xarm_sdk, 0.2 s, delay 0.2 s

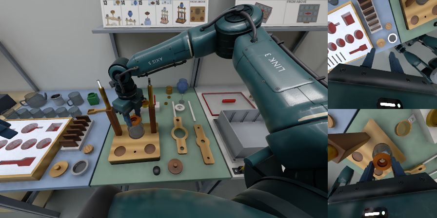R 470 -55 906, 1 0 -100, 63 -77 1, 47. L 442 258 1027, 11 -16 -98, -82 -57 0, 40. Base. Head -23 42. Camera 106 -33 1271, 68 -29 -67, -39 -92 0
right.set_servo_cartesian([469.8, -55.1, 905.5, 179.7, -0.2, 39.3])
right.set_gripper_position(363)
left.set_servo_cartesian([442.1, 258.2, 1026.8, 179.8, -11.4, -55.4])
left.set_gripper_position(309)
base.move(0.0, 0.0, 0.0)
head.move(-23.2, 42.2)

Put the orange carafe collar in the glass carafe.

right.set_servo_cartesian([469.9, -55.1, 905.5, 179.7, -0.4, 39.3])
right.set_gripper_position(479)
left.set_servo_cartesian([442.3, 258.2, 1026.6, 179.8, -11.4, -55.4])
base.move(0.0, 0.1, 0.0)
